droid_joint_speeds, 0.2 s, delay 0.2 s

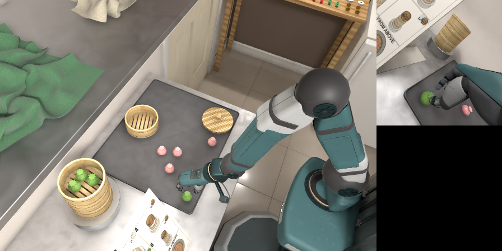R joints -20 27 141 -27 0, 446 159 66, 3 1 -100, 94 35 4, 11, tips 15 28 125, 15 66 126, 6 44 74. Torso joints 691. Base. Camera 300 545 1016, 24 -54 -81, -87 -49 7

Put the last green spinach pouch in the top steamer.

[0.00, 0.06, -0.01, -0.04, 0.00, 0.89, 0.000, 0.000, 0.000, 0.000, 0.000, 0.000, 0.000, 0.000, 0.000, 0.000, 0.000, 0.000, 0.00]
